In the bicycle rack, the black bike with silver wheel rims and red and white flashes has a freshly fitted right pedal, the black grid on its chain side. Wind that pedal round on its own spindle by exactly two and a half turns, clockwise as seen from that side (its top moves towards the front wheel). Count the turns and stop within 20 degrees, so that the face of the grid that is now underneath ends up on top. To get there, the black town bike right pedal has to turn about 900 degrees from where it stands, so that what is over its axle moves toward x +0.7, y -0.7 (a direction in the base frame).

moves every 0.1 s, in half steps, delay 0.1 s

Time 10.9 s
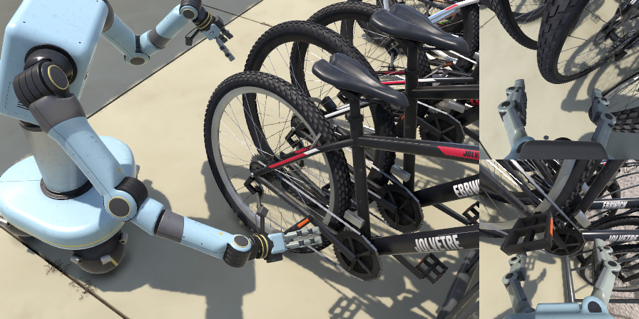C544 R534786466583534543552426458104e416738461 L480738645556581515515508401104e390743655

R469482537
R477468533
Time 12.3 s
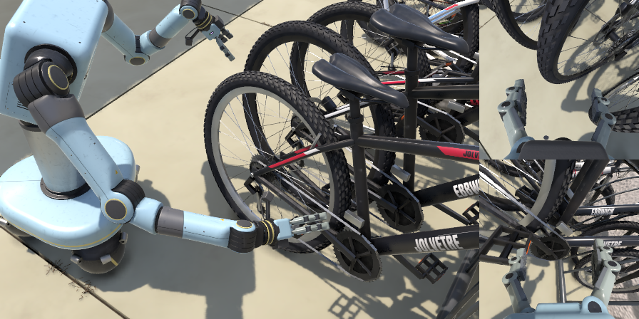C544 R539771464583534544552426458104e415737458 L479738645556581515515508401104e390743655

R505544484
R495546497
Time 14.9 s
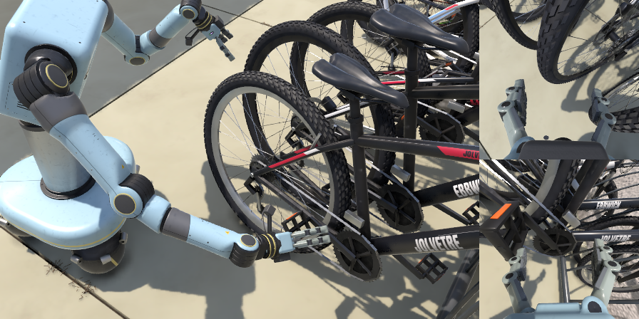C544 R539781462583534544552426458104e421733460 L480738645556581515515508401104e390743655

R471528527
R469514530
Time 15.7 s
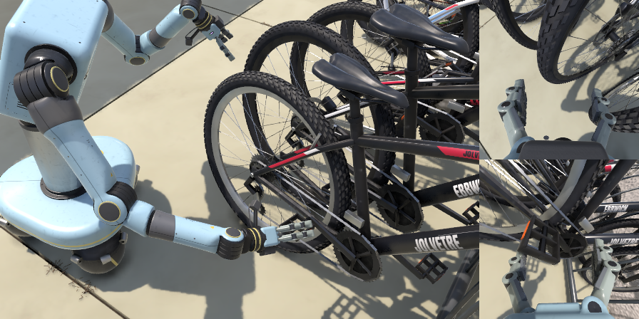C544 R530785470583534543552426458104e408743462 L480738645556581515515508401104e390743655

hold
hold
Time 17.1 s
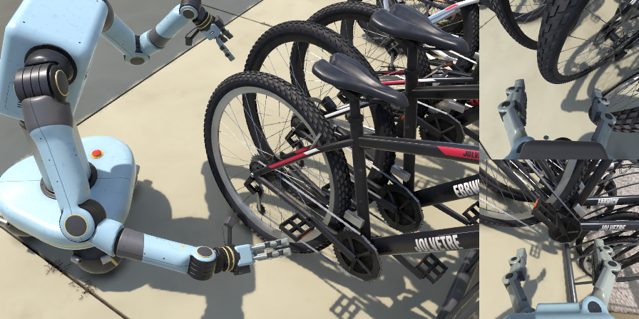C544 R513782452584534543552426458104e391741446 L479738645556581515515508401104e390743655

R500500500
R503500502
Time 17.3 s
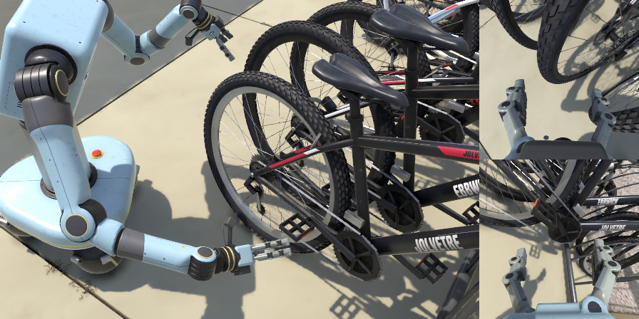C544 R513782452584534543552426458104e392741446 L480738645556581515515508401104e390743655

R525504509
R552508515
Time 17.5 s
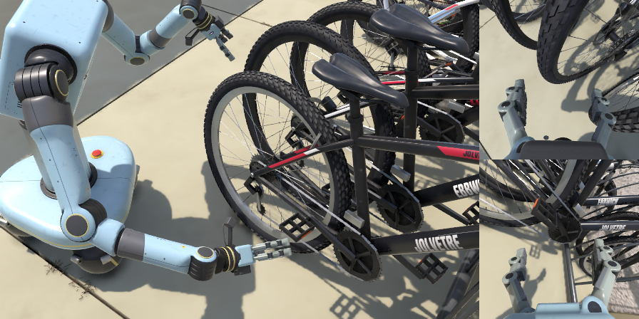C544 R514782452584534543552426458104e392741446 L480738645556581515515508401104e390743655

R576514522
R587514527
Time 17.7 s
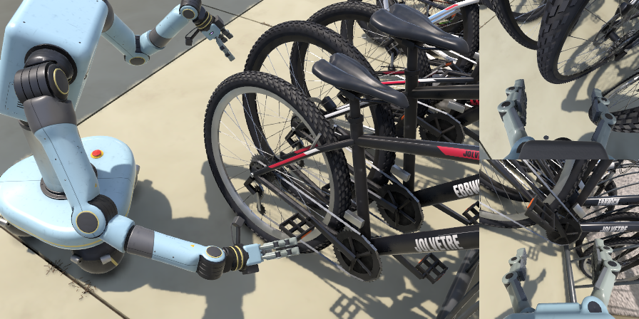C544 R521784454583534544552426458104e398741449 L480738645556581515515508401104e390743655

R579510532
R564504529
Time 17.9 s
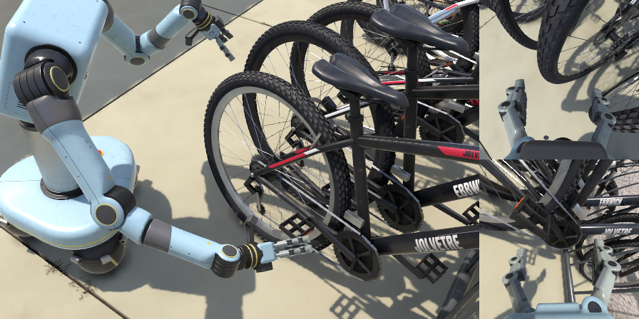C544 R530785458583533544552426458104e409739455 L480738645556581515515509401104e390743655

R544498521
R527492513
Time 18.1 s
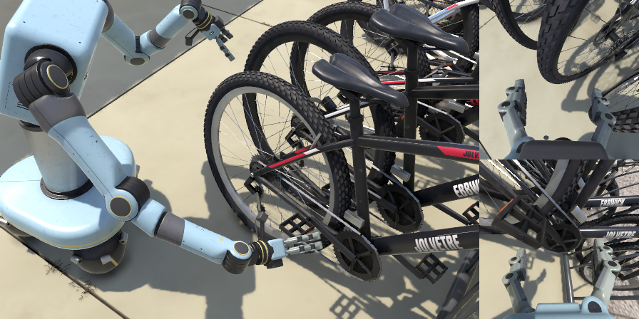C544 R536786461583534544552426458104e418736459 L480738645556581515515509401104e390743655

R515490502
R509488496
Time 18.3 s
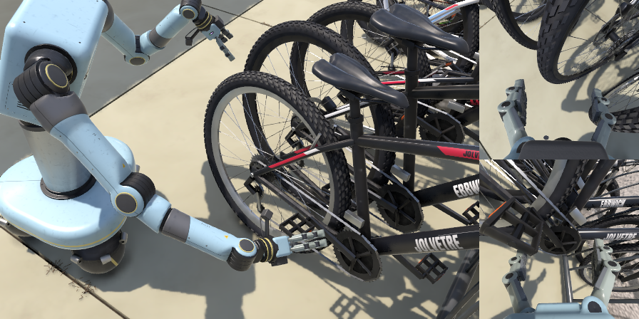C544 R538785462583534544552426458104e422734461 L480738645556581515515509401104e390743655

R506490494
R503492495
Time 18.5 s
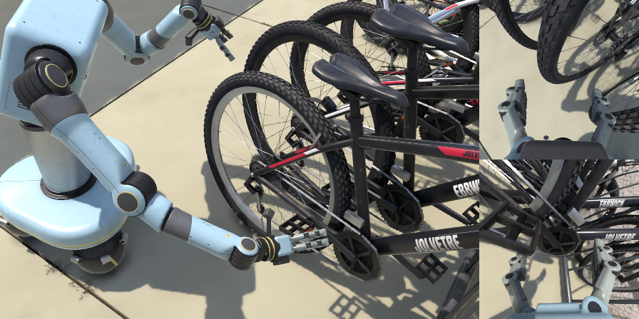C544 R539784462583534544552426458104e423733461 L480738645556581515515508401104e390743655

hold
R496498495
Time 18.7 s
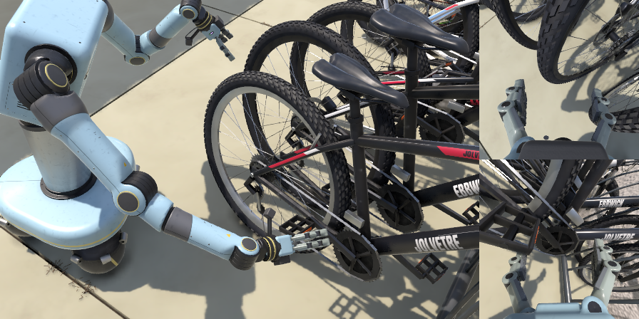C544 R540783461583534544552426458104e423732461 L480738645556581515515508401104e390743655

R487500487
R476502478
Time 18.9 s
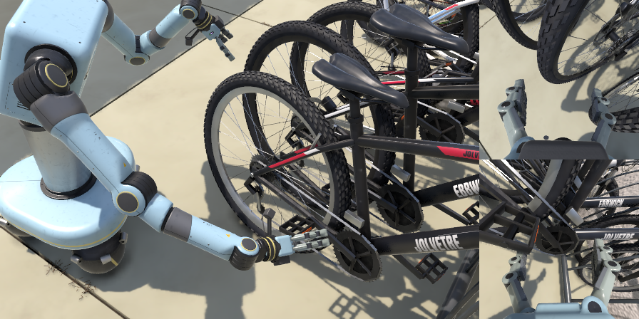C544 R539783461583534544552426458104e423732460 L480738645556581515515508401104e390743655

R462500464
R450496452
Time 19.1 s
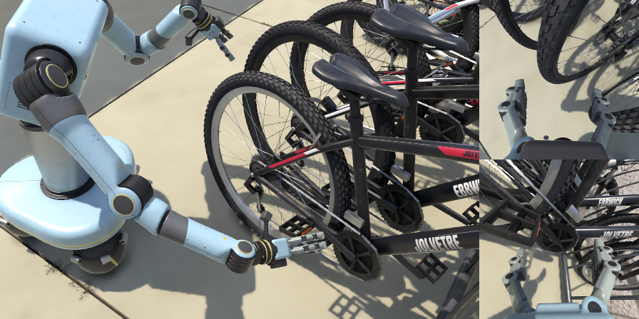C544 R536784458583534543552426458104e420733459 L480738645556581515515508401104e390743655

R444492447
R444488450
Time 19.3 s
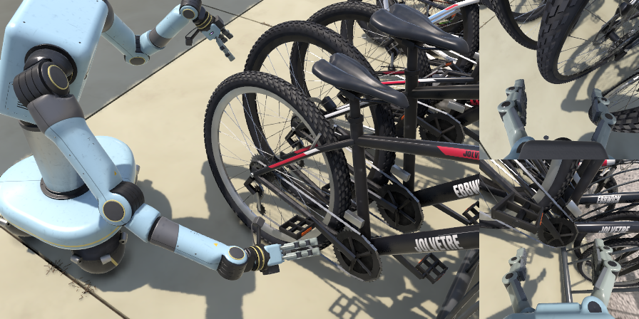C544 R532783454583534543552426458104e415735455 L480738645556581515515508401104e390743655

R451490457
R464492467
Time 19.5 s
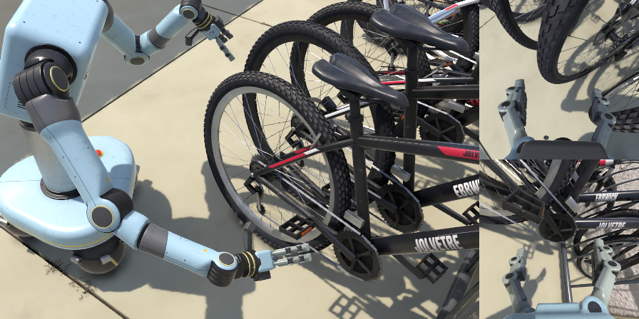C544 R525782447583534543552426458104e408736450 L480738645556581515515508401104e390743655

R479496482
R493496493
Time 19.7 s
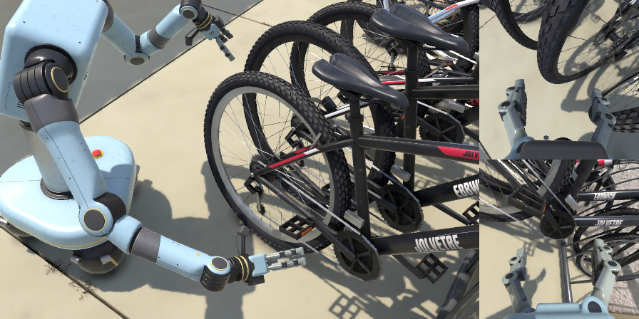C544 R522781444583534543552426458104e404736447 L480738645556581515515508401104e390743655

hold
hold
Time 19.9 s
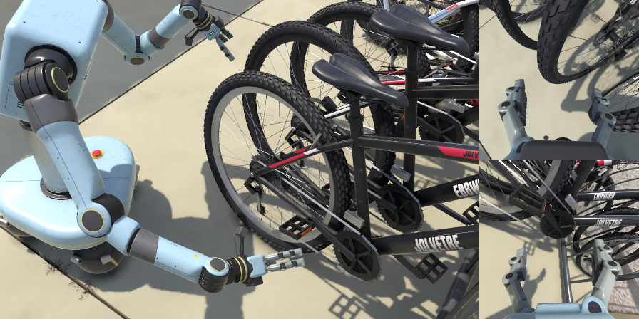C544 R521781443583534543552426458104e403736446 L480738645556581515515508401104e390743655

hold
hold
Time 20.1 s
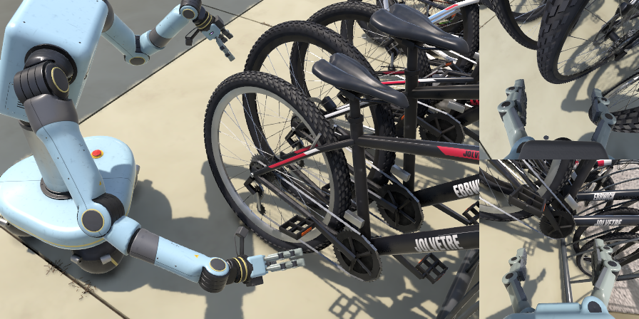C544 R521781443583534543552426458104e403736446 L480738645556581515515508401104e390743655

hold
hold
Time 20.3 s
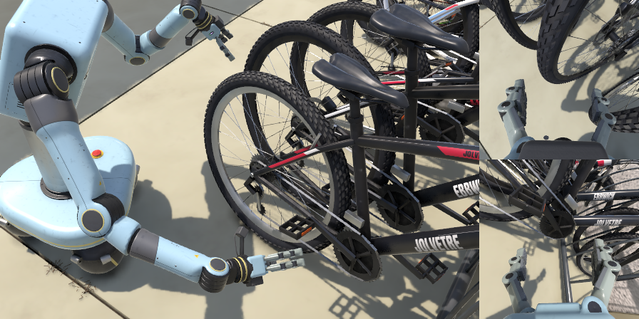C544 R521781443583534543552426458104e404736446 L480738645556581515515508401104e390743655

hold
hold
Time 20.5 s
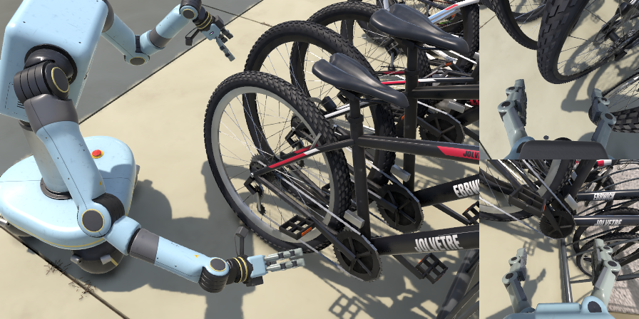C544 R521781443583534543552426458104e404736446 L480738645556581515515508401104e390743655

done
